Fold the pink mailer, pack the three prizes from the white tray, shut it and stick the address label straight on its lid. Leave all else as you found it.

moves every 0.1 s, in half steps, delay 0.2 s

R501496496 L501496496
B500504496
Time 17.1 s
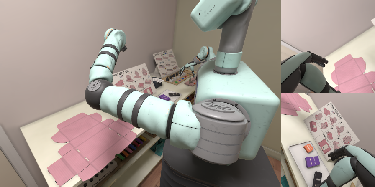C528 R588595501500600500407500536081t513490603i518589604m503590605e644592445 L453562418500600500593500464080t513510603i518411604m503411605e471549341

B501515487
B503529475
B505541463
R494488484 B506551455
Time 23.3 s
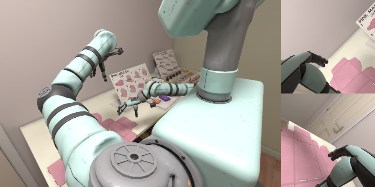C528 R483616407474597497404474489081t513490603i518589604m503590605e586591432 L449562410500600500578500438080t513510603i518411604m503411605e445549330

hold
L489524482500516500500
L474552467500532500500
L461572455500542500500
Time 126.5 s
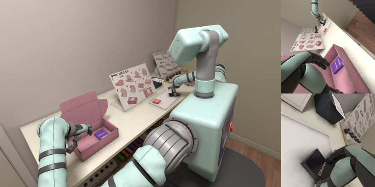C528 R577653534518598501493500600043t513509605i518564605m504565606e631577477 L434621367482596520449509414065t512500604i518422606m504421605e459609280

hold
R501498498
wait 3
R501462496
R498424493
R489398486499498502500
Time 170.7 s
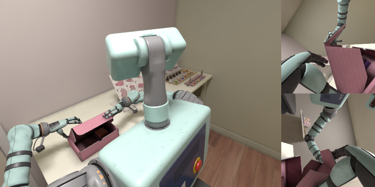C528 R456620406423554467492440421081t513492604i518590604m503590605e563608439 L411626388529582549433554449080t514507604i518410604m503411605e411627295

L529522557528502512500
L538516553523496501500
L541510539514492494500
L525502520508494494500
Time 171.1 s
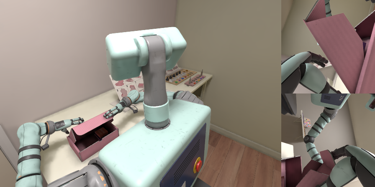C528 R457619406422553467493440420081t513490603i518589604m503590605e563608439 L410631397519577561419548465080t513510603i518410604m503411605e416629305

Le514510510
L501498498
hold
hold
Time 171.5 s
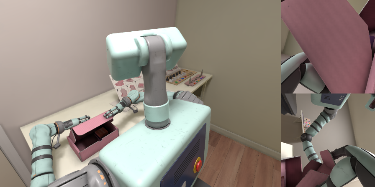C528 R457619407422553467493440420081t513489603i518589604m503590605e563608439 L417633405519570569422553467080t513510603i518410604m503411605e422633308

hold
L501496496
L499498496
Ri500498500
hold
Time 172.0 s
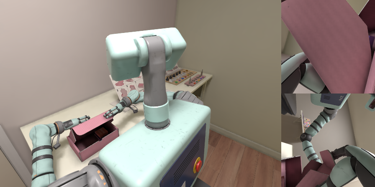C528 R457619407422553467493440420081t513489603i518589604m503590605e563609439 L417633405519570569422553467080t513510603i518410604m503411605e422634309

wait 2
Ri500497501
Ri500496501
Ri500494502
Ri500493502
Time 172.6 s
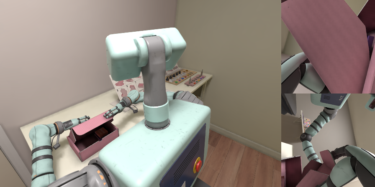C528 R457619407422553467493440420081t513489603i518589604m503590605e563609439 L417634405519570569422553467080t513510603i518410604m503411605e422634308

Ri500493502
Ri500493502
Ri500493502
R501498498i500493501
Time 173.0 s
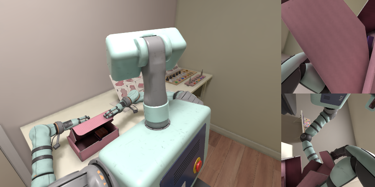C528 R457619407422553467493440420081t513489603i518585605m503590605e563609439 L417634405519570569422553467080t513510603i518410604m503411605e422634308

Ri500494501
hold
hold
R497498497504504495500 L510500507504502495500
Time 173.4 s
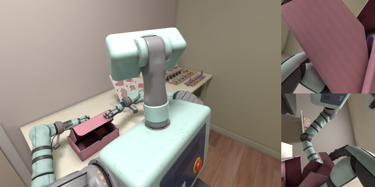C528 R457619407422553467493440420081t513489603i517581606m503590605e563609439 L417634405519570569422553467080t513510603i518410604m503411605e422634308

R495496494507510490500i500496501 L520502516505504491500
R495496494510512486500 L523504519505504489500
R494498492512510487500 L522504517505504489500
R494504486527504487500 L513502506
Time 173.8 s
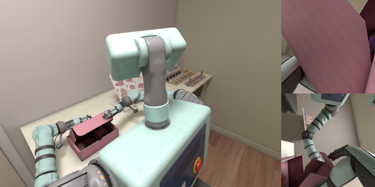C528 R456619406424558472486443419081t513489603i517580606m503590605e563606440 L419634408523567570424557470080t513510603i518410604m503411605e424634310

R494510484538500484500 L507502498499498502500
R495510488533504487500i500499500 L504502495501500504500
R496508493522508490500 L504500495501502504500
R496508493517508491500i501500500 L504500495501502504500t504500500
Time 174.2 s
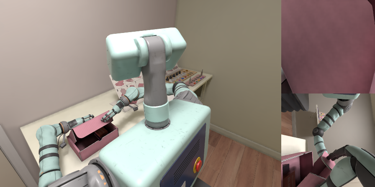C528 R455622405430570488478463410081t513489603i517579607m503590605e561595444 L422635409526566571425560472080t510511603i518410604m503411605e426635312

R496508493517508491500i501500500 L504500495502504507500
R498512493516510496500i501500500 L504502495502506509500t505500500
R500518492516510503500 L504502495502506509500t505500500
R503522488515508505500 L504502493503506511500
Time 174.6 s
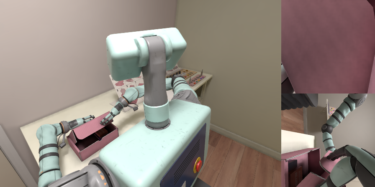C528 R455624404434575502471476407081t513489603i518581606m503590605e557585446 L423635409525567570421556475080t511510603i518410604m503411605e425634312

R503522490515508506500m501498500 L504504493503508511500t506501500
R502522492517506507500 L504504495501508511500i501501501
R502524492516504509500 L504504495499506510500i502501501
R502526492516504509500i499500500m500497501 L504504493498506512500
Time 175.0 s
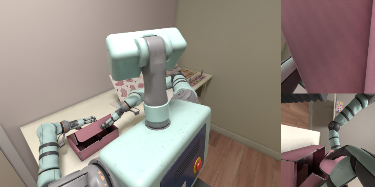C528 R455629403430570514466485407081t513489603i518580606m504592605e557581447 L423636409524567570416550480080t512510603i516410604m503411605e424633313

R502524494516504509500m499496501 L504504493499504510500t505501500i503501500
R501512498511504505500i500505499 L502504494500502506500t506500500
R498502499i500508498 Li504501500
Ri500507498m499495501
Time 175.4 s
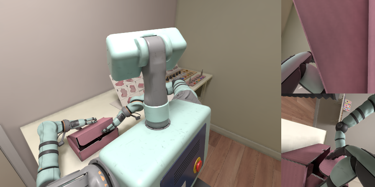C528 R456633401426564522466492406081t513489603i517580606m504592604e558589446 L424637408522569569412544483080t512511603i516411604m503411605e423632313

Ri500504499m499495502
Rm499494502 Lt506499500i505499500
Ri500501500
Lt507498500
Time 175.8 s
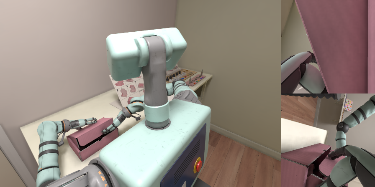C528 R456634401426563523466493406081t513489603i518589604m504591605e559591445 L424637408522569569411544484080t513510603i516412604m503411605e423632313

Rm498494501 Lt506497500i505500500
hold
Lt503498500i505501500
Lt500498500
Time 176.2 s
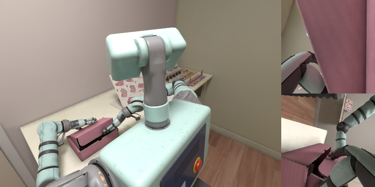C528 R456634401426563523466494406081t513489603i518589604m504590605e559591445 L424637408522569569411544484080t515508603i517410604m503411605e423632313

Lt502498500
Lt502498500i506501500
Rm498494501 Lt502498500
Lt501499500
Lt499499500i506500500
Lt503500500
Lt503500500
Lt502500500
hold
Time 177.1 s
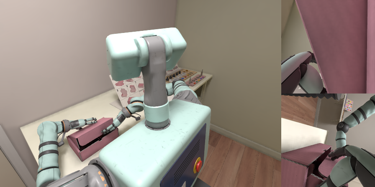C528 R456634401426563523466494406081t513489603i518589604m503590605e559591445 L424637408522569569412544483080t515507602i517411604m503411605e423632313

Lt500499500
Rm499493501 Lt499499500
Lt503500500
Lt503500500
Lt502500500i506500500
Lt501500500
Lt499500500
Lt502500500
hold
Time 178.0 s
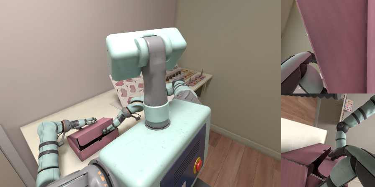C528 R456634401426563523466494406081t513489603i518589604m504589605e559591445 L424637408522569569412544483080t515507602i518411604m503411605e423632313

Rm498494501
Lt501500500i506500500
Rm498495501
Lt499499500
Lt502500500
hold
Lt502500500
Lt501500500
Rm499495500 L501502496499502504500t499499500
R500502500 L504504495498504508500t502500500
R500504500 L504506495498504512500
R502502499 L504506495498506512500t502501500i507500500
